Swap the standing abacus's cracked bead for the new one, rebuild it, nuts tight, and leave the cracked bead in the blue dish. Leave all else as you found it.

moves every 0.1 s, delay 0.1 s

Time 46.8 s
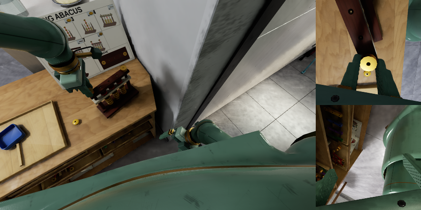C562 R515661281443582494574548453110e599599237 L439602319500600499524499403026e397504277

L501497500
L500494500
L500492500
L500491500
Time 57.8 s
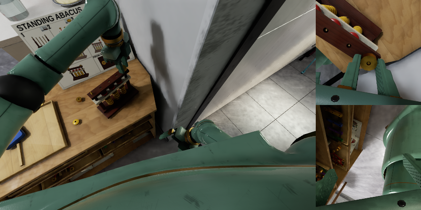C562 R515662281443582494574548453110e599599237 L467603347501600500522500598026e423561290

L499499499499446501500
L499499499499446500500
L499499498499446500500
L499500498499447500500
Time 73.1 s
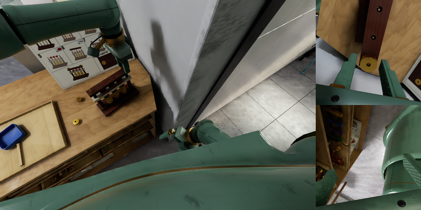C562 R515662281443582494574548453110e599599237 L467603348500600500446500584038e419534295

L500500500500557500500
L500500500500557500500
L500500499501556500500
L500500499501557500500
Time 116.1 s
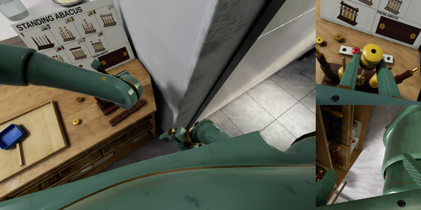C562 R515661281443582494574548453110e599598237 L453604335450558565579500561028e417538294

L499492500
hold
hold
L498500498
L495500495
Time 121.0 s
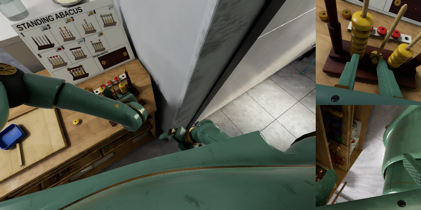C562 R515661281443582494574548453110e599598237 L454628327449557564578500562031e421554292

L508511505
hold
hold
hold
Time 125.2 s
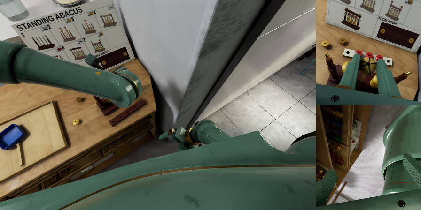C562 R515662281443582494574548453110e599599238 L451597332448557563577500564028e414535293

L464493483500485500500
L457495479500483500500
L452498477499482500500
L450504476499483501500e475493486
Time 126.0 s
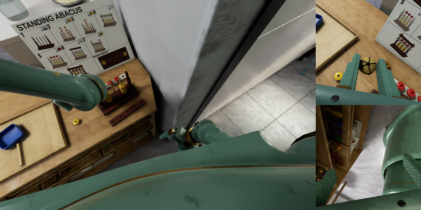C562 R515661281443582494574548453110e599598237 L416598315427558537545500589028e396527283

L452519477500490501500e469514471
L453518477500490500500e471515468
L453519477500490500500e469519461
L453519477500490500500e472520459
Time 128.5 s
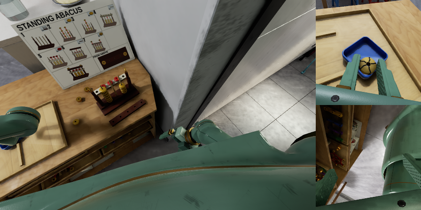C562 R515662281443582494574548453110e599599238 L355624287418558502503500600028e368544241

L473520499
L476520499501500500500
L483518500
L491516500e503511501
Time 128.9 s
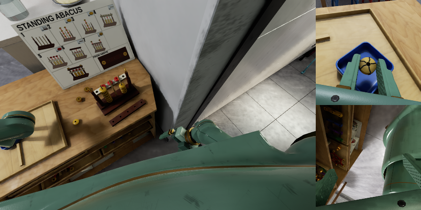C562 R515661281443582494574548453110e599599238 L345631287418557501502500600028e369547241

L497516499
L500512499
L501508500
hold
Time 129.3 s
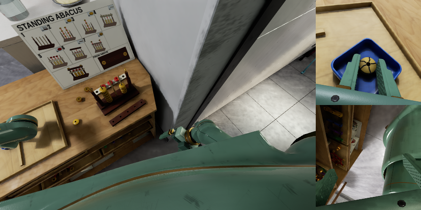C562 R515662281443582494574548453110e599599238 L342638287418557502502500600028e370551242

L500502499
hold
hold
L500502499500500499515
L500502499500500499512
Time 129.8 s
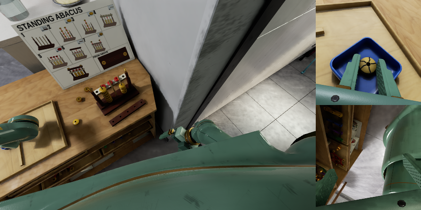C562 R515662281443582494574548453110e599599238 L342639287418557502503500600028e370552242

hold
hold
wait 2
L501490500
L502480500500500500506
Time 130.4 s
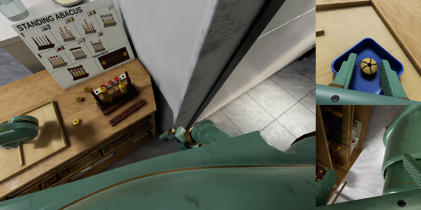C562 R515662281443582494574548453110e599599238 L342639287418558502503500600040e370552242

L506478501500502500500
L513484502500504500500
L523491505500507500500
L532496507500509500500
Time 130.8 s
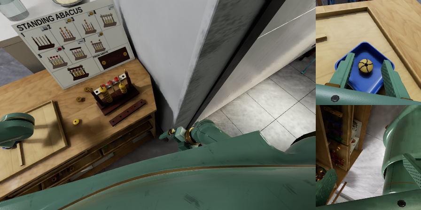C562 R515662281443582494574548453110e599599238 L346631288419558506507500600046e369548239

L543498509500511501500
L550498510500511501500e506507516
L554499511500510500500e508508521
L554499511500509500500
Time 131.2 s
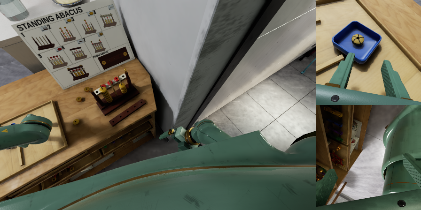C562 R515662281443582494574548453110e599599238 L365630291420557518522500598046e370550242

L554500511499508500500
L554500511500508500500
L554500511500508500500
L553500511500508500500e522518528
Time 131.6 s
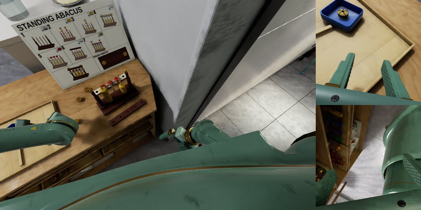C562 R515662281443582494574548453110e599599238 L388630296423558528534500594046e376556252

L551500510500508500500e525518528
L549500510500507500500
L540500508500506500500
L529500506500504500500
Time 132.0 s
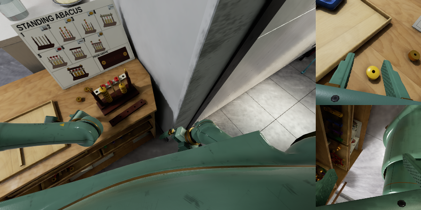C562 R515661281443582494574548453110e599599237 L409630300427558536544500590046e385564262

L516500503
L505499501500501500500
hold
hold
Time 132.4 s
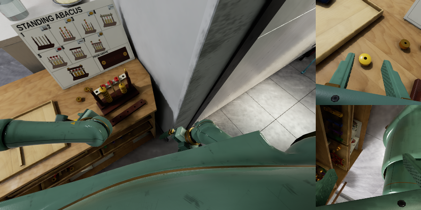C562 R515661281443582494574548453110e599598237 L414630301428558538546500589046e390567266

L500500500
hold
L496504501
L489510504
L484515507
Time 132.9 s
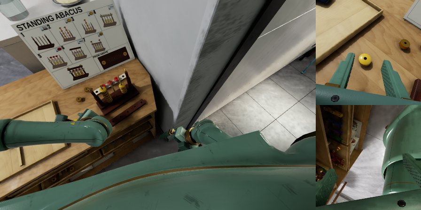C562 R515661281443582494574548453110e599598237 L414630301428558538546500589046e390567266

L484517508
L488518505
L493517502
L498513500
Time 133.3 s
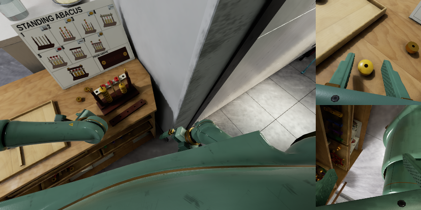C562 R515661281443582494574548453110e599598237 L408637304427557538546500589046e389567265

L500506500
hold
hold
L500499500500500500477
hold
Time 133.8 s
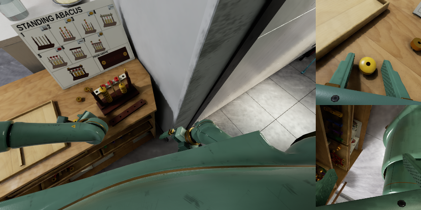C562 R515661281443582494574548453110e599599237 L407641305428558538547500589046e390568265

hold
hold
hold
hold
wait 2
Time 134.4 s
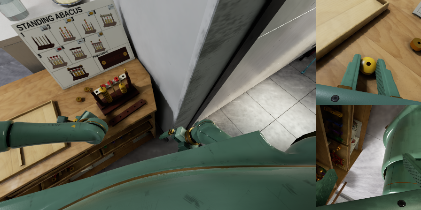C562 R515661281443582494574548453110e599598237 L407641305428558538547500589026e390568265

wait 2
L502490500
L505480499500501500500e496492501
L515474499500503500500
L525473499500504501500
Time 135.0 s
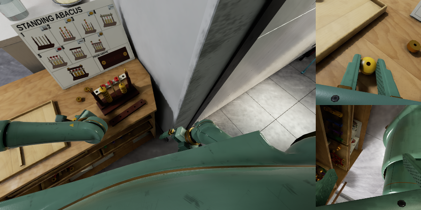C562 R515661281443582494574548453110e599598237 L408637305428558538547500588026e389566265

L535469499500506501500e510502510
L542467500501508500500e518490525
L545465503501509500500e530468547
L544466506500508500500e542450557
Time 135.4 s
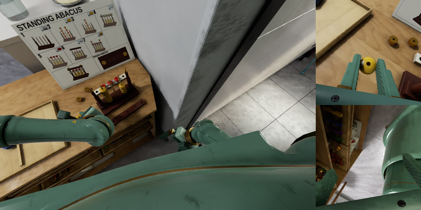C562 R515662281443582494574548453110e599599238 L422625304432558545555499584026e393565270

L542466513499509501500e546446551
L540467520499509501500e543452536
L537471529500510500500e532465522
L533476537500510500500e517480511
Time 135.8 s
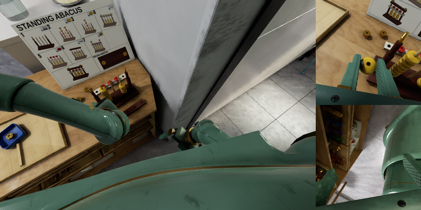C562 R515662281443582494574548453110e599599237 L439611309438557554566500576026e410545290

L528481541500510500500e509491505
L524483542500510499500e503499501
L519487534501509499500
L513491525501506500500
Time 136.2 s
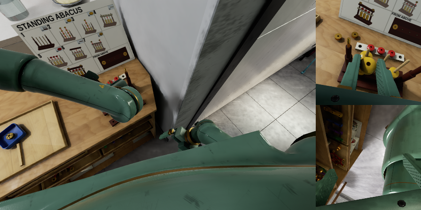C562 R515662281443582494574548453110e599599237 L451602325446558561575501566026e416539293

L507494514501504500500
hold
hold
hold
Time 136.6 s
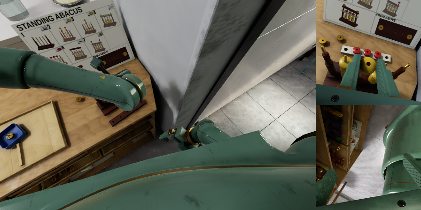C562 R515662281443582494574548453110e599599237 L455600332450557565579500561026e416540293

hold
L500500500
L497500503
L493501508
L492503509
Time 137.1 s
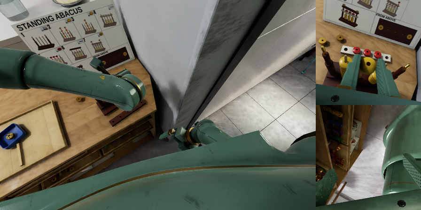C562 R515662281443582494574548453110e599599238 L455600333450557565579500561026e415540293

L493505507
L496506504500499500500
L499508502
L500507500
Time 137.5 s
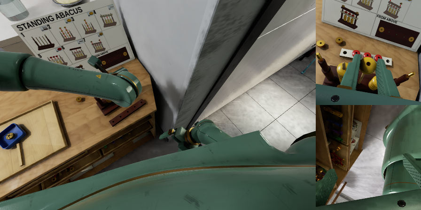C562 R515662281443582494574548453110e599599238 L452602336449557564579500562026e413542292

hold
L500500499
hold
hold
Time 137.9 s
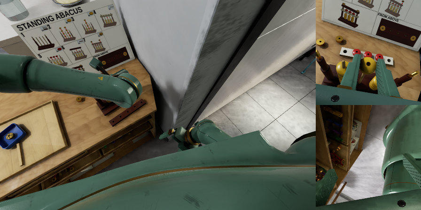C562 R515662281443582494574548453110e599599238 L452604336449557564578500562026e414544292

L500506500
L500514500
L500523500
L500528499
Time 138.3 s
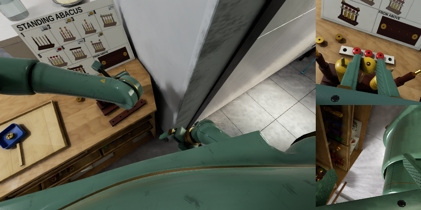C562 R515662281443582494574548453110e599599238 L452608336449557564578500562026e414545292

L500530499
L500531499
L500531499
L501530499
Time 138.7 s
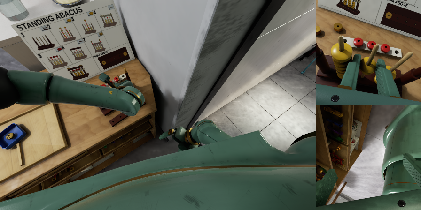C562 R515662281443582494574548453110e599599238 L452621336449557564578500562026e417553291

L500527499
L500522499
L501516499
L501510500
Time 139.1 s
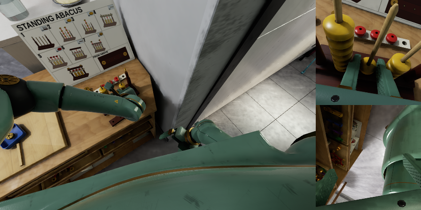C562 R515662281443582494574548453110e599599237 L452631336449557564578500562026e420560289

L500505499
L500501499
hold
hold
L500500500500500500515
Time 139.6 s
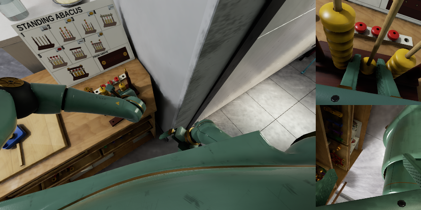C562 R515662281443582494574548453110e599599238 L452633336449557564578500562026e420562289

L500500500500500500505
hold
hold
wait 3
L506499492
